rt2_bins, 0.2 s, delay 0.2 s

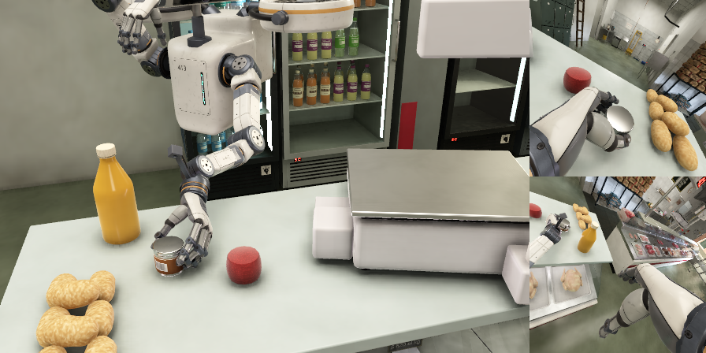R 320 55 350, 0 0 -100, 100 0 0, 96, tips 15 -12 123, 21 106 124, 4 106 125, -13 107 122, -28 104 102. L 705 422 46, 87 -15 -46, -17 -99 0, 61, tips 16 -13 124, 21 -97 126, 4 -82 126, -12 -86 122, -28 -88 109. Camera 1287 1037 603, -75 -49 -44, -53 85 -4

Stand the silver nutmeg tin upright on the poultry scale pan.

0 128 128 128 128 128 128 0 128 128 128 128 128 128 128 128 128 128 128 128 128 128 128 128 127 142 128 128 128 148 128 128 128 128 128 128 129 129 127 128 128 128 128 128 128
